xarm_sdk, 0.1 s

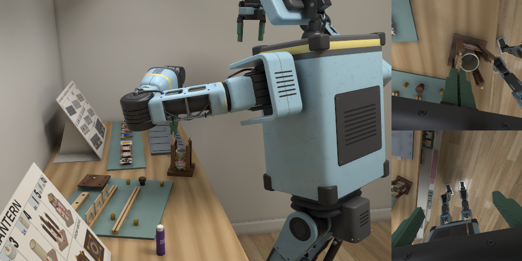R 417 -113 491, 0 0 -100, 0 -100 0, 110. L 404 279 164, 1 -1 -100, -68 -73 0, 1. Base. Camera -634 963 578, 76 -57 -31, -60 -80 1
right.set_servo_cartesian([417.0, -113.2, 490.9, -180.0, -0.2, -0.1])
right.set_gripper_position(850)
left.set_servo_cartesian([404.3, 279.2, 164.1, -179.9, -0.6, -42.9])
left.set_gripper_position(10)
base.move(0.0, 0.0, 0.0)

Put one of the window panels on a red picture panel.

right.set_servo_cartesian([417.2, -113.2, 490.6, -180.0, -0.2, 0.0])
left.set_servo_cartesian([404.3, 279.2, 160.1, -179.9, -0.6, -42.9])
left.set_gripper_position(2)
base.move(-0.1, 0.0, 0.0)
